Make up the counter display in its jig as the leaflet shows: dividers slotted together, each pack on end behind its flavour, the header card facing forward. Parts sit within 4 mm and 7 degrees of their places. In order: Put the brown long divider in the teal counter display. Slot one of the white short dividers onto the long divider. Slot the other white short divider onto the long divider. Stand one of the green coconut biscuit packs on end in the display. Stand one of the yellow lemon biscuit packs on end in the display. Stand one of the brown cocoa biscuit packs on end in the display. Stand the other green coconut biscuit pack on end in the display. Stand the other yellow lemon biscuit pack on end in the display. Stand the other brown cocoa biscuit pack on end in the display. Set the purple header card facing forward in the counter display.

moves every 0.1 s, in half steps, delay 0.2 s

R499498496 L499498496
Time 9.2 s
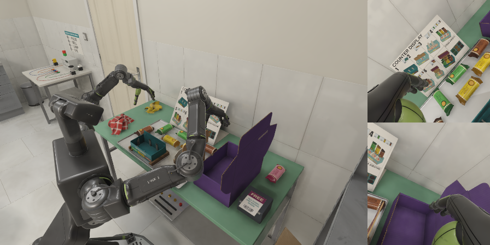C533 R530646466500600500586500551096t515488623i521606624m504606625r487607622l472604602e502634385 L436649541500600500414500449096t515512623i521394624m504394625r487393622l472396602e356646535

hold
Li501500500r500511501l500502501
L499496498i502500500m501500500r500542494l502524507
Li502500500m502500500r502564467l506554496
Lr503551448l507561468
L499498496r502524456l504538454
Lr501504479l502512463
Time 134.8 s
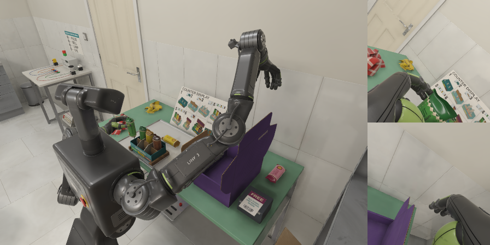C533 R571590445500600500582500558096t515488623i521606624m504606625r487607622l472604602e530592378 L413671517595512529529502404049t516485624i524421625m506421625r490457556l478458551e362707416

hold
hold
hold
hold
L499500498
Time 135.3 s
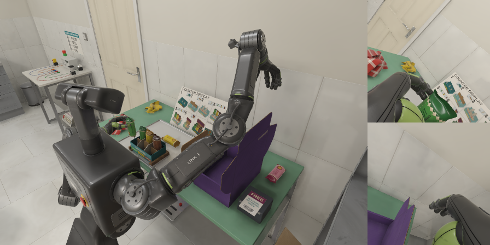C533 R571590445500600500582500558096t515488623i521606624m504606625r487607622l472604602e530592378 L413671517594512530530502405049t515485624i524421625m506421625r490457556l478458551e363707415

hold
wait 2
L497498499e468490500
Le425470502
Le403456508
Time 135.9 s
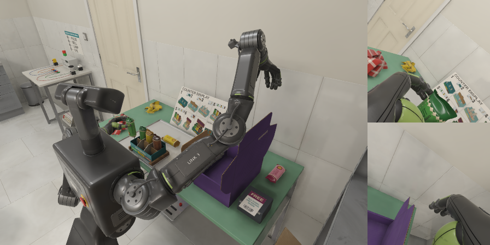C533 R571590445500600500582500558096t515488623i521606624m504606625r487607622l472604602e530592378 L414671517594512531531502405049t515485624i524421625m506421625r490457556l478458551e360706415

Le407450513
Le419448515
Le430448518
L499498498e441452518
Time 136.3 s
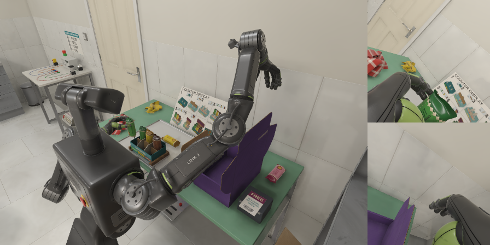C533 R571590445500600500582500558096t515488623i521606624m504606625r487607622l472604602e530592378 L413672517594513530530502405049t515485624i524421625m506421625r490457556l478458551e340695418

Le450456519
Le458458519
L499496498502498499500e464460519
Le469462519
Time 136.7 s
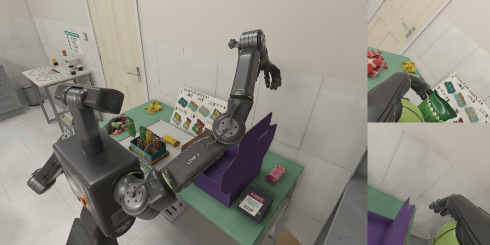C533 R571590445500600500582500558096t515488623i521606624m504606625r487607622l472604602e530592378 L413672517595513530530502405049t515485624i524421625m506421625r490457556l478458551e329686422

Le470464519
Le473464520
L499496498t501470493m500514497e475464519
Le477464520
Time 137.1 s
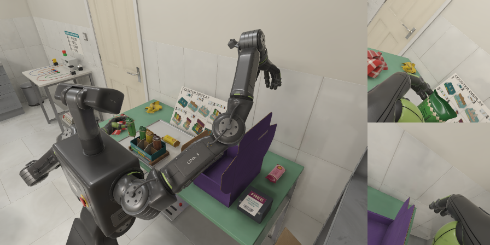C533 R571590445500600500582500558096t515488623i521606624m504606625r487607622l472604602e530592378 L413672517594513531531503405049t515485624i524421625m506421625r490457556l478458551e324679425

Le481468519
L503500501499500498500
L508504506499498498500e505506515
L512512511e511518515
